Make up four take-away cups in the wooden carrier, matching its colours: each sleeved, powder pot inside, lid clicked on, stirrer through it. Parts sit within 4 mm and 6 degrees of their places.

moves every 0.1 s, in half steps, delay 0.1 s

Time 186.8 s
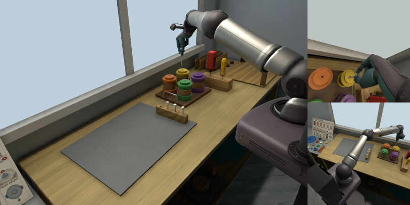C530 R533603573500600500467500595002t515534624i516557626m507545565r490542558l479541553e553546460

hold
hold
hold
hold
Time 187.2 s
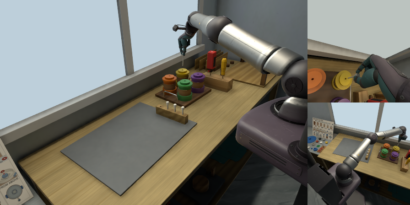C530 R535606578500600500467500595002t515534624i516557626m507545565r490542558l479541553e558551465

R501508498
R501520498
R501528498
R501526498
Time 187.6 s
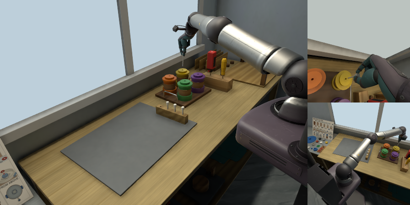C530 R535607578500600500467500595002t515534624i516557626m507545565r490542558l479541553e558551465

R501520498
R501514498
R501514498
R502514497
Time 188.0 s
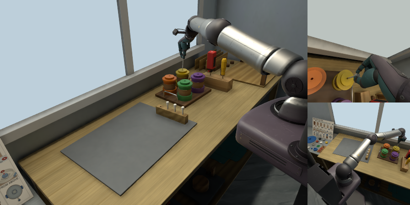C530 R535611578500600500467500595002t515534624i516557626m507545565r490542558l479541553e557553465

R502510497
hold
R501500498
hold
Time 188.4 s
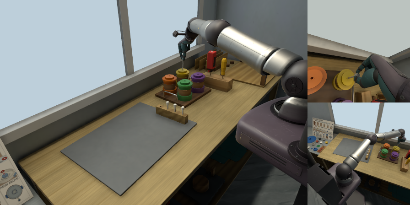C530 R535613578500600500467500595002t515534624i516557626m507545565r490542558l479541553e557554465

hold
R502514497
R502532497
R501556496
R500566497
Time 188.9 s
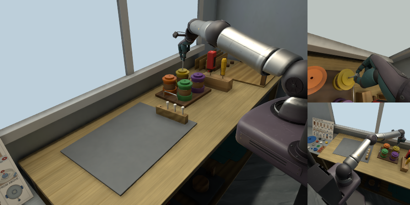C530 R535615578500600500467500595002t515534624i516557626m507545565r490542558l479541553e557555465

R501564498
R502550497
R502532497
hold
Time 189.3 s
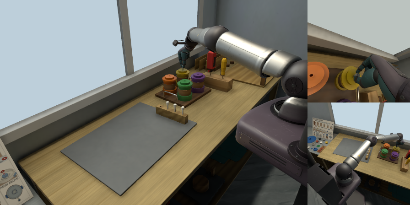C530 R535626578500600500467500595002t515534624i516557626m507545565r490542558l479541553e556560466

hold
hold
hold
Rt500504499i500497499
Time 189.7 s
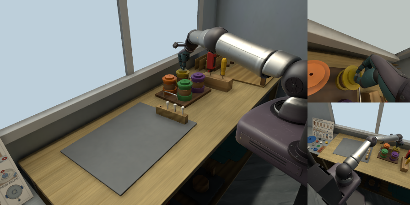C530 R535628578500600500467500595002t515534624i516557626m507545565r490542558l479541553e556561466

R501500498t500499500i500499500
Rt500498500i500502500
Rt500496500i499504500
Rt500491500i499511500m500500502r500500502l500499502
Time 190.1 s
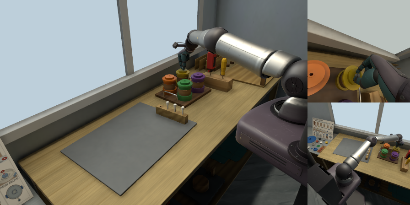C530 R535628578500600500467500595004t515532625i516559626m507545565r490542558l479541553e556561466

R502494497i499510500l500500503
R501474493t500495500i500506500m500498505r500497504e501480498
R498452483t500499500m500498505r500498504l500500503
R487442452m500500503r500498504
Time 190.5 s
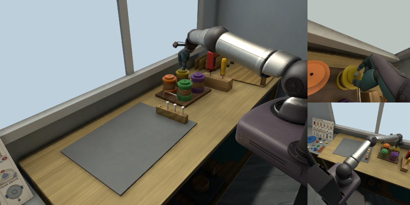C530 R535627578500600500467500595016t515525625i515569626m507544569r490541561l478541556e556560466

R475448416m500500502
R464464387m500500502r500500502l500500501
R460476374m500500502r500500502l500499501
R461486369m500500502
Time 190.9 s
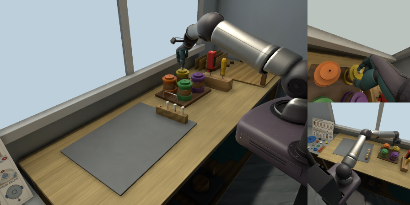C530 R531619564499600501467499595016t515525625i515569626m507543572r490540565l478541558e547546455

R461490369m499500502l501499502
R462494368
R461496369m500501501r500501500e470440400
R462500371498502499500e474448400
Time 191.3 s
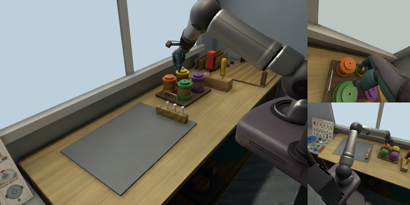C530 R523617542499600501468499595016t515525625i515569626m506543574r490540566l479539560e538532437

R462502371
R461508372
R461512372
R463520373
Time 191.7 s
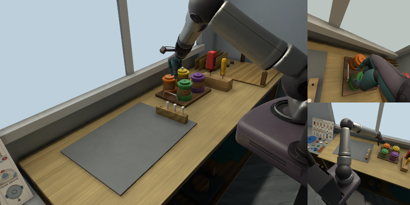C530 R516618520499600501468499595016t515525625i515569626m507544574r490540566l479539560e534523420

R465528377
R466544386e490494429
R470560400e490502451
R480570428e492506484
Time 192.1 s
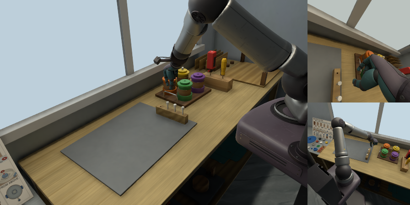C530 R509624499500600501468499595016t515525625i515569626m507544574r490540566l479539560e532520404

R491566457e496508512
R499544482e499506520
Re500502513
R502504497
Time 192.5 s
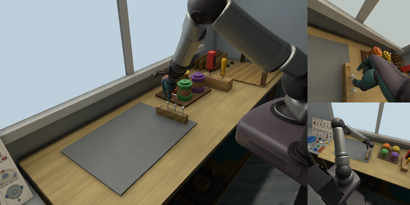C530 R507634492500600500469500595016t515525625i515569626m507544574r490540566l479539560e532521404

hold
hold
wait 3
R504500501
hold
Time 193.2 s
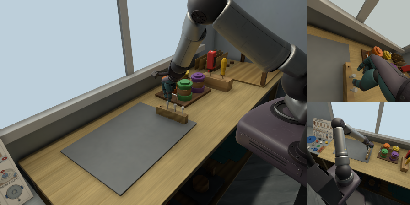C530 R507634491500600500468500595016t515525625i515569626m507544574r490540566l479539560e532521404

hold
hold
R502512501t500506500i500494500e502504514
R502526501e504504531
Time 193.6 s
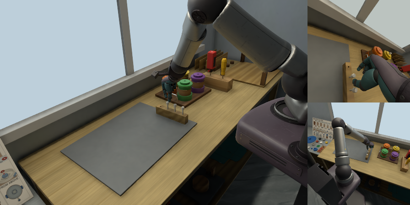C530 R507634492500600500468500595016t515525625i515569626m507544574r490540566l479539560e532521405

R500534503t500506500i500493500e506504541
R500530500t500505500i500493500e507502536
R501520498t500505500i501493500
Rt500505500i501493500
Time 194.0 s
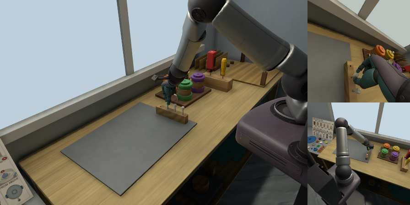C530 R507640492500600500468500595005t515532625i515560626m507544574r490540566l479539560e533521410

Rt500502499i501496499
Rt501506498i501492497m500500498r500500499l500500498
Rt501508497i501492496m500500497r500500497
Rt501510497i501491497m500500497l500500497
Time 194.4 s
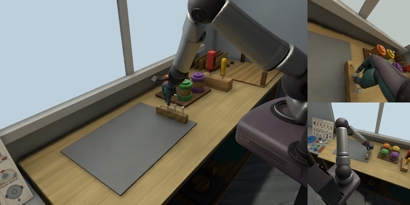C530 R507640492500600500468500595003t515533625i516557626m507544573r490540565l479539559e533522411

Ri501492498m500500497r500500497
Rt501509498m500500497r500500497l500500498
Rm500500497l500500498
R503494500m500500497r499500497l500501498
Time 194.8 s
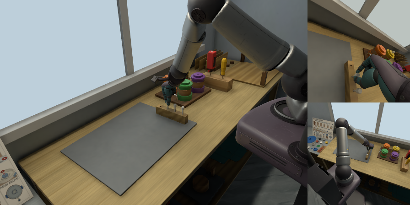C530 R507640492500600500468500595002t515534624i516558626m507544569r491540561l479540556e533522411

R503474500e494498475
R503448500m500500497r500501498l500501498e488500444
R504414498e486498415
R504390501e494492411
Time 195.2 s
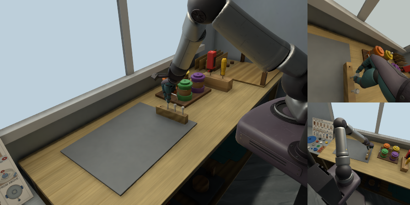C530 R507635492500600500468500595002t515534625i516558626m507544566r490541559l478541554e532521408

R506376518m500500499r500501499l500501499e501488432
R507380539e506488467
R511396570500498500500
R514418595
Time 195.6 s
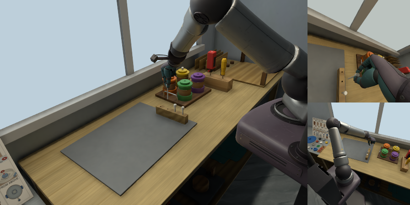C530 R507615496500600500468500595002t515534625i516558626m507544565r490542558l478542553e532519396

R516440615500496500500
R516456625500496500500
R516468628500494500500
R516476630e509534611
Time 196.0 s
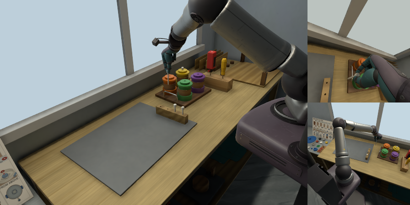C530 R509605515500600500466500594002t515534625i516558626m507544565r490542558l478542553e532520406

R516484631500494500500
R518488632
R516494631502496501500
R516500625502496501500
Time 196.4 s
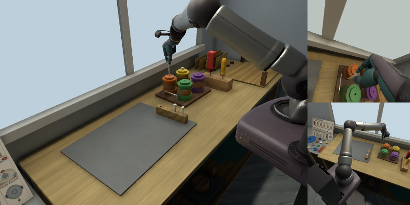C530 R512602538501600499463501593002t515534625i516558626m507544565r490542558l478542553e534527426

R512512601
R511522573500498503500
R506518538
hold
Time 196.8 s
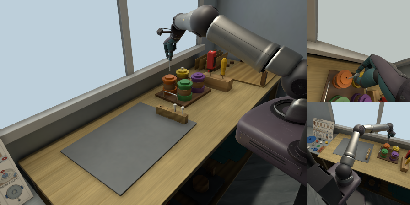C530 R514605555501600499462501592002t515534625i516558626m507544565r490542558l478542553e539538443

hold
hold
R503500500502500501500
hold
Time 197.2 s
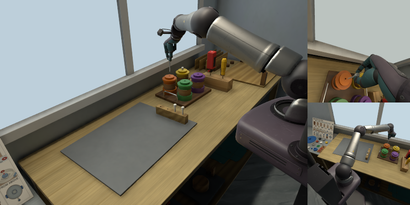C530 R514605556500600500462500592002t515534625i516558626m507544565r490542558l478542553e540540445

hold
R499510502
R498522503
R499528504
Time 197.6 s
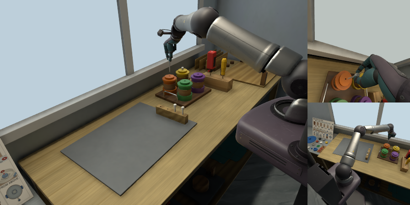C530 R513607556500600500462500592002t515534625i516558626m507544565r490542558l478542553e540540445

R502526501
R503520500
R504514498
R503512500
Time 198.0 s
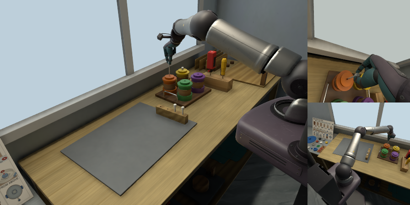C530 R513611556500600500462500592002t515534625i516558626m507544565r490542558l478542553e539542446

R503514500
hold
hold
hold
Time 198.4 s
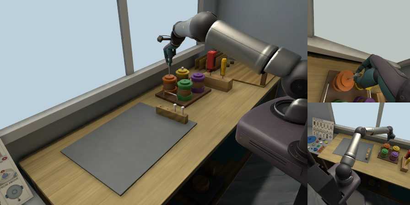C530 R513613557500600500462500592002t515534625i516558626m507544565r490542558l478542553e539543446

hold
Rt502508498
R504502498
R504516498
R502534497
R504554495
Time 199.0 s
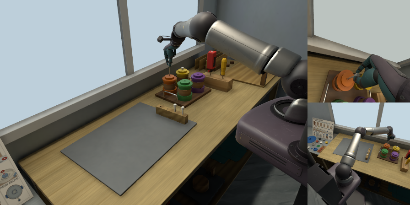C530 R513614556500600500462500592002t516534625i516557626m507544565r490542558l478542553e539544446

R504564495
R505562497e501524511
R505552497
R505532497
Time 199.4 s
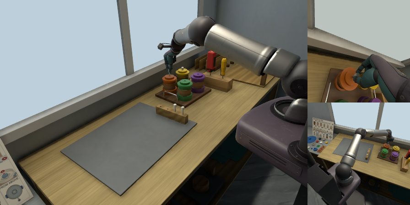C530 R513624556500600500462500592002t516534625i516557626m507544565r490542558l478542553e538548447

hold
R501502498
hold
hold
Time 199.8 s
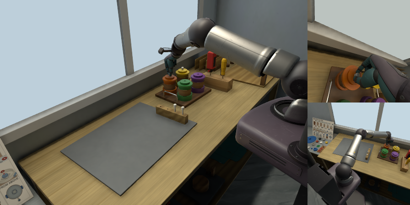C530 R514628556500600500462500592002t516534625i516557626m507544565r490542558l478542553e538549448

hold
Rt501506498i501493498
R503500500t500502499i500498499
Rt500499500i500501500
Rt500497500i499503500
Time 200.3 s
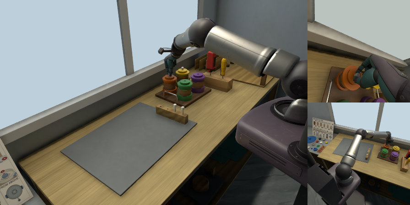C530 R513629556500600500462500592003t515533625i516558626m507544565r490542558l478542553e538549448

Rt500495500i499505500
R502494497t500489500i499513499m500499503r500500502l500499502
R502474494t500494500i500509499m500498504l501497503
R502452484t500498500m500499507r500499506l500499503
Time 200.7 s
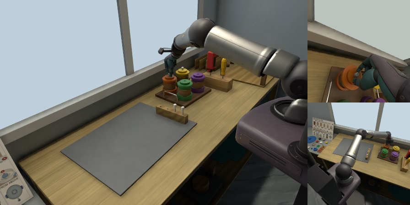C530 R514628556500600500462500592015t515525625i515566626m507544566r490542559l478541554e538549448

R503444451
R507456411i500499500m500500503r500499505l500500502
R506474380m499500502
R507490365l500500502e485414404
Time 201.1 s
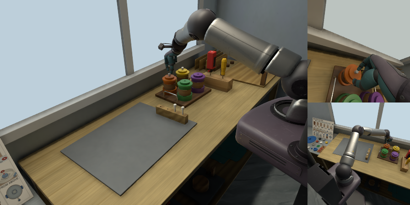C530 R514620547499600500462499592016t515525625i515569625m507543572r490540565l478540557e536540441

R508500361m500501502l500500502e495418407
R510506362e502424410
R510510362m500501501l501499502e510432413
R510512362e516436418
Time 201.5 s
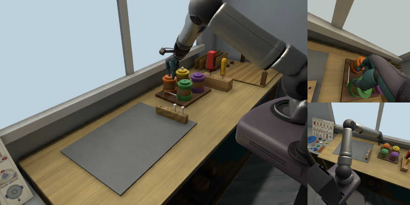C530 R515620523499600501462499592016t515525625i515568625m507543574r490540565l478540559e535525425

R507518363e523440426
R509522367e530444440
R508530381e536452465
R508536397e522470472
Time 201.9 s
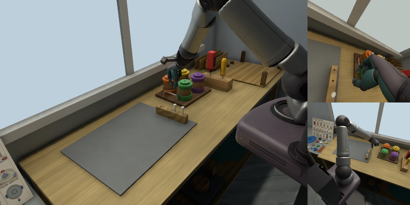C530 R515623500499600501462499592016t515525625i515568625m506544574r490540566l479539560e539514412

R509544415e485504458
R507552437
R505552458
R503534480
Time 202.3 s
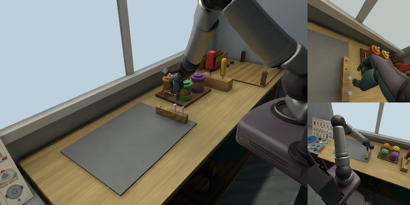C530 R516631486500600500462500592016t515525625i515568625m506544574r490540566l479539560e539513405

R505516494500500500500
hold
hold
hold
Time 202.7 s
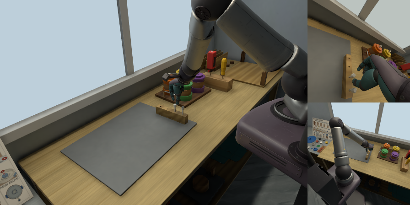C530 R516635485500600500462500592016t515525625i515568625m506544574r490540566l479539560e533518401

R498512499t500506500i500496500
R498526499
R498534499t500506500i500496500
R500528500500500500500t500505500i500496500
R501516498t500505500i500496500
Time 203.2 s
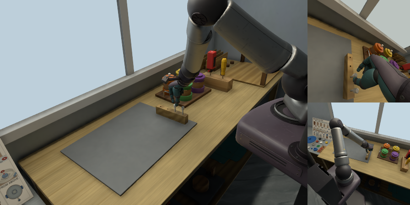C530 R516638485500600500462500592008t516531625i516565625m506544574r490540566l479539560e530522400

Rt499505500i500495500
Rt499505500i500495500
R503500500t500502499i500499499
Rt501506498i501495498m500500499r500500499l500500499
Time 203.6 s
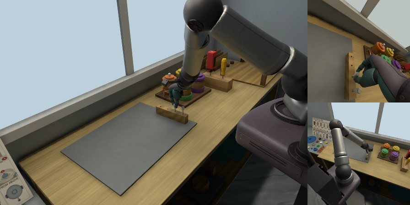C530 R516640484500600500462500592002t515535625i515561626m506544574r490540566l479539560e529524400

Rt501508497i501493497m500500497r500500497l500500497
Ri501493498l501500497
Rm500500497r500500497
Rt501506498m500500497r499500497l501501497
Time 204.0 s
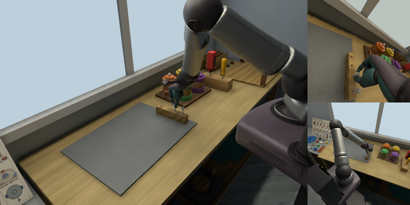C530 R516640485500600500462500592001t515536624i516561625m506544572r491540563l479539557e528525400

R503494500m500500497
R503472500m500500497r500500497
R503448500m500500497r500501498l500500498e547438515
R503438500e563424520
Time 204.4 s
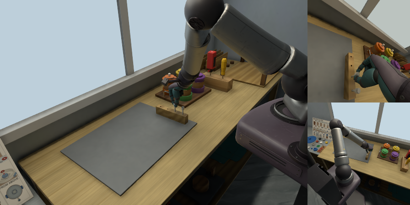C530 R516638485500600500462500592001t515536624i516561625m506544568r490540560l479540554e529523400

R504442498m500500497r500501498l500501498e570426528
R502448497e574432533
R503450500e564442525
R502450501e541462500
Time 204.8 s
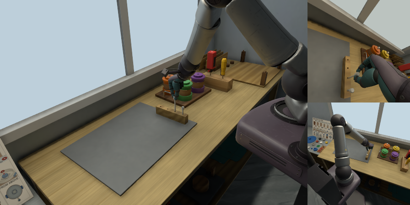C530 R516629484500600500462500592001t515536624i516561625m506544565r490541558l479541552e541511404

R503448505e510486467
R514430521e493500448
R529412544e490502454
R546410574e499498492
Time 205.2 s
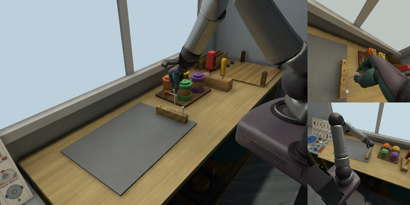C530 R516618487500600500461500592001t515536624i516561625m506544565r490541558l479541552e545506401

R558424597500502500500e505500532
R566446613e507504565
R569460619500504500500e508510580
R569472622
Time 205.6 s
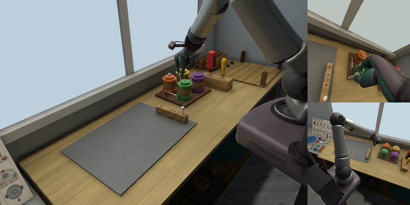C530 R526606503500600500462500593001t515536624i516561625m506544565r490541558l479541552e545506403

R571478623
R571484623500502500500
R573490624
R571494623502502501500
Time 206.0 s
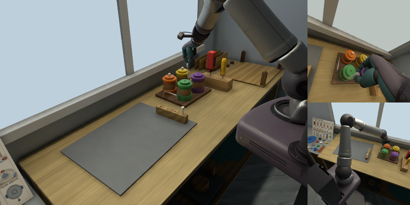C530 R537603524501600499464501593001t515536624i516561625m506544565r490541558l479541552e547510419

R571496623502502501500
R571500623502504501500e532552605
R569504619
R558514597
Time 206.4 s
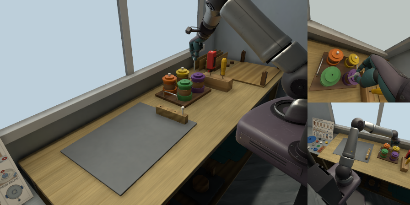C530 R549602546501600500465501594001t515536624i516561625m506544565r490541558l479541552e550518437

R542520572
R525516540
hold
hold
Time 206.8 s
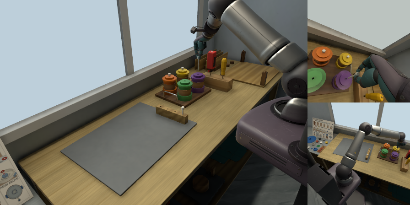C530 R556605558500600499465501594001t515536624i516561625m506544565r490541558l479541552e555526450

hold
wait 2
R500498497
hold
hold
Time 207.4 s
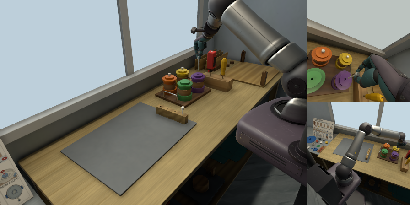C530 R556606558500600500465500594001t515536624i516561625m506544565r490541558l479541552e555526450

hold
R503510500
R504522498
R504530498
R504528498
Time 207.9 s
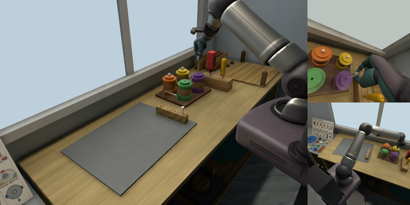C530 R556607558500600500465500594001t515536624i516561625m506544565r490541558l479541552e555527450

R503520500
R503514500
R501514498
R501514498
